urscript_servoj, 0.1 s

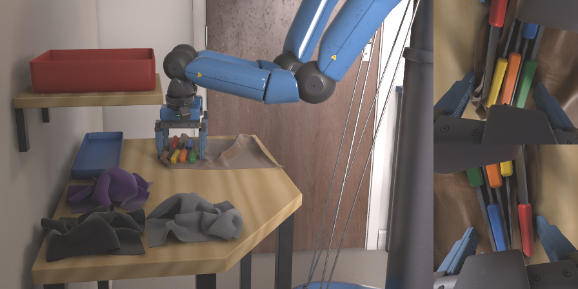R joints -15 19 86 5 -103 -67, 533 -77 17, 1 9 -100, 99 -12 0, 94. L joints -18 24 78 5 -101 -78, 553 40 18, -1 -9 -100, -99 13 0, 94. Torso joints 681. Base. Camera 638 1354 402, -13 -96 -27, -99 13 0
servoj([-0.2582, 0.3248, 1.5087, 0.0852, -1.8037, -1.1668]) # right
rq_move(0) # right
servoj([-0.3162, 0.4203, 1.3657, 0.0909, -1.7666, -1.3637]) # left
rq_move(1) # left
set_torso([0.681])
set_base([0.000, 0.000, 0.0000])

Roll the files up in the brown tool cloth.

servoj([-0.2582, 0.3261, 1.5158, 0.0854, -1.8120, -1.1660]) # right
